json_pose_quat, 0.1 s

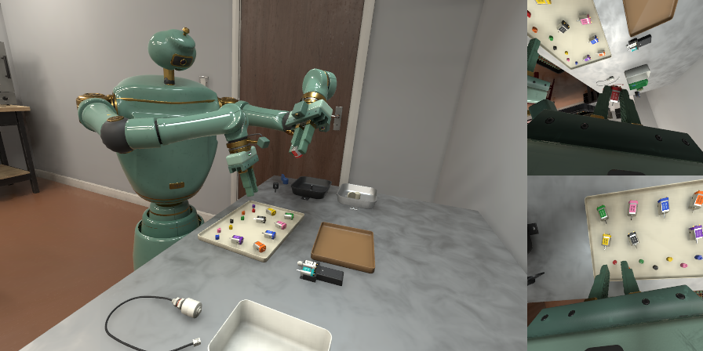R 560 121 76, 22 21 -95, 64 -77 -3, 22. L 705 164 226, 38 -57 -73, 92 16 36, 19. Camera 1206 -244 358, -81 51 -30, 52 85 4
{"right": {"position": [0.560, 0.121, 0.076], "rotation": [0.064, -0.930, -0.333, -0.139], "gripper": 0.022}, "left": {"position": [0.705, 0.164, 0.226], "rotation": [0.361, 0.642, 0.672, -0.079], "gripper": 0.019}}

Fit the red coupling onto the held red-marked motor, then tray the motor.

{"right": {"position": [0.562, 0.122, 0.058], "rotation": [0.045, -0.931, -0.340, -0.122]}, "left": {"position": [0.707, 0.164, 0.226], "rotation": [0.360, 0.642, 0.672, -0.076], "gripper": 0.000}}
